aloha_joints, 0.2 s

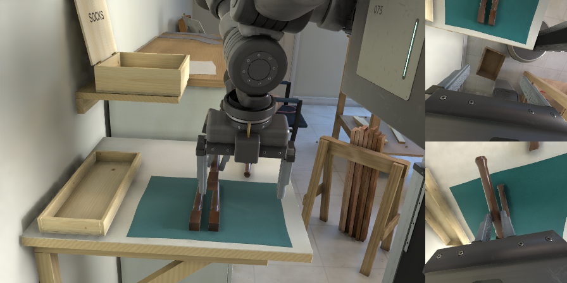R joints 100 5 -118 120 -70 -17 121, 444 -83 91, 26 -4 -97, -96 13 -26, 21. L joints 118 35 -122 127 -55 11 82, 430 202 192, -2 -17 -99, -99 12 0, 110. Torso joints 761. Base. Camera 520 701 481, -8 -92 -39, -100 7 4
[2.063, 0.615, -2.129, 2.212, -0.959, 0.196, 1.428, 1.00, 1.751, 0.080, -2.051, 2.091, -1.213, -0.289, 2.107, 0.19, 0.761, 0.000, 0.000, 0.000]

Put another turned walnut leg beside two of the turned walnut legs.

[2.067, 0.614, -2.127, 2.213, -0.960, 0.200, 1.431, 1.00, 1.710, -0.035, -2.043, 1.973, -1.208, -0.280, 2.108, 0.00, 0.759, 0.000, 0.000, 0.001]
